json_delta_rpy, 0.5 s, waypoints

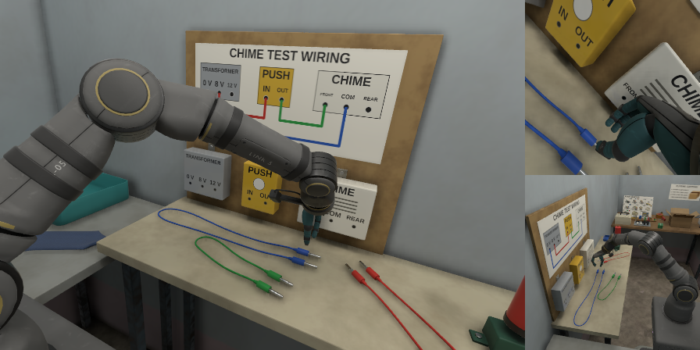R 539 -267 914, 0 0 -100, 100 2 0, 25, tips 13 20 104, 18 58 105, 3 58 105. Base. Camera -10 -356 1243, 88 35 -33, 40 -91 9

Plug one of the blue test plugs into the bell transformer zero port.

{"arm": {"position": {"x": 0.4, "y": 19.5, "z": -44.8}, "rotation": {"roll": 0.1, "pitch": 0.0, "yaw": -0.5}, "thumb": {"thumb_x": -0.5, "thumb_y": 0.5, "thumb_z": 0.3}, "index": {"index_x": 0.0, "index_y": 0.2, "index_z": 0.0}, "middle": {"middle_x": 0.0, "middle_y": 0.2, "middle_z": 0.1}}, "base": {"forward": 0.0, "left": 0.1, "turn_left": 0.0}}
